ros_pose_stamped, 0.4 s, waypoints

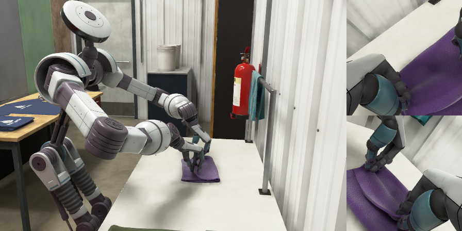R 637 -41 848, 14 9 -99, 85 50 16, 0, tips 19 46 154, 31 63 155, 5 63 155. L 644 122 851, -22 0 -98, -98 -2 22, 0, tips 22 -55 151, 30 -67 154, 6 -65 153. Base. Camera 739 -1475 1502, -14 96 -26, 99 15 0
right_pose: {position: {x: 0.6373, y: -0.0406, z: 0.8479}, orientation: {x: 0.493, y: 0.866, z: 0.072, w: 0.038}}
right_gripper: {position: 0.0000}
right_thumb: {thumb_x: 0.0192, thumb_y: 0.0459, thumb_z: 0.1545}
right_index: {index_x: 0.0312, index_y: 0.0630, index_z: 0.1551}
right_middle: {middle_x: 0.0053, middle_y: 0.0628, middle_z: 0.1547}
left_pose: {position: {x: 0.6437, y: 0.1219, z: 0.8507}, orientation: {x: 0.709, y: -0.696, z: -0.078, w: 0.076}}
left_gripper: {position: 0.0000}
left_thumb: {thumb_x: 0.0219, thumb_y: -0.0555, thumb_z: 0.1507}
left_index: {index_x: 0.0302, index_y: -0.0670, index_z: 0.1540}
left_middle: {middle_x: 0.0060, middle_y: -0.0648, middle_z: 0.1526}
base: {forward: 0.0000, left: 0.0000, turn_left: 0.000}

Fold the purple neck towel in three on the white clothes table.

right_pose: {position: {x: 0.6308, y: -0.0450, z: 0.8490}, orientation: {x: 0.508, y: 0.861, z: 0.025, w: 0.011}}
right_gripper: {position: 0.0006}
right_thumb: {thumb_x: 0.0225, thumb_y: 0.0501, thumb_z: 0.1523}
right_index: {index_x: 0.0293, index_y: 0.0736, index_z: 0.1553}
right_middle: {middle_x: 0.0056, middle_y: 0.0691, middle_z: 0.1546}
left_pose: {position: {x: 0.6362, y: 0.1226, z: 0.8524}, orientation: {x: 0.709, y: -0.696, z: -0.080, w: 0.080}}
left_gripper: {position: 0.0149}
left_thumb: {thumb_x: 0.0209, thumb_y: -0.0394, thumb_z: 0.1538}
left_index: {index_x: 0.0300, index_y: -0.0758, index_z: 0.1549}
left_middle: {middle_x: 0.0059, middle_y: -0.0767, middle_z: 0.1550}
